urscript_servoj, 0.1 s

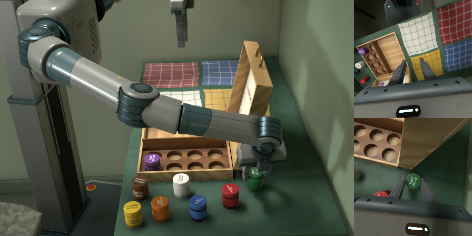R joints 83 31 -98 42 -58 82 -102, 748 -294 846, -14 43 -89, 95 31 0, 48. L joints 122 30 -100 122 117 -81 91, 448 90 1108, 0 -1 -100, -5 100 -1, 47. Torso joints 688. Base. Camera 829 -1424 1751, -23 82 -52, 97 23 -5
servoj([1.4440, 0.5450, -1.7101, 0.7322, -1.0194, 1.4287, -1.7864]) # right
rq_move(160) # right
servoj([2.1357, 0.5225, -1.7491, 2.1376, 2.0404, -1.4100, 1.5795]) # left
rq_move(162) # left
set_torso([0.688])
set_base([0.000, 0.000, 0.0000])

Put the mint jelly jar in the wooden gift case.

servoj([1.4439, 0.5477, -1.7101, 0.7364, -1.0204, 1.4265, -1.7859]) # right
rq_move(171) # right
set_base([0.000, 0.000, 0.0001])
